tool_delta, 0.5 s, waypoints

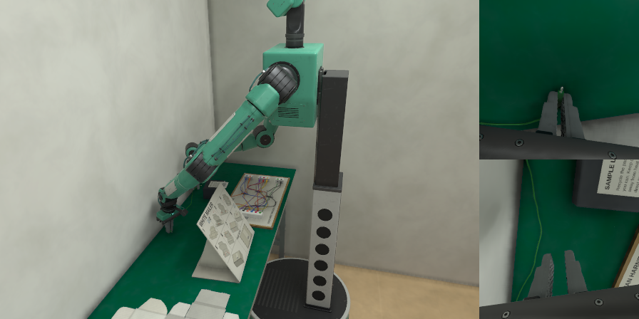R -258 889 1651, 0 100 1, 100 0 10, 16. L -365 988 1410, -11 99 9, -64 0 -77, 6. Base. Camera 990, -1 41 91, 100 3 0

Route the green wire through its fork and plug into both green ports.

R501500503 L501501460501500503494 B500500500
